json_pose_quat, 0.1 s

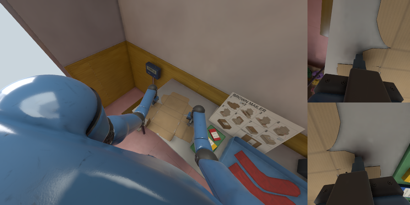R 579 -48 16, 7 -1 -100, 2 -100 1, 0. L 588 334 16, 6 1 -100, -7 -100 -1, 0. Base. Camera 94 37 856, 49 29 -82, 51 -86 0
{"right": {"position": [0.579, -0.048, 0.016], "rotation": [0.005, 0.999, 0.011, 0.033], "gripper": 0.000}, "left": {"position": [0.588, 0.334, 0.016], "rotation": [0.005, -0.999, 0.036, -0.031], "gripper": 0.000}, "base": [0.000, 0.000, 0.000]}

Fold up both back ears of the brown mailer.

{"right": {"position": [0.576, -0.042, 0.028], "rotation": [-0.010, 0.995, -0.003, 0.095]}, "left": {"position": [0.585, 0.329, 0.028], "rotation": [-0.014, -0.995, 0.021, -0.091]}}
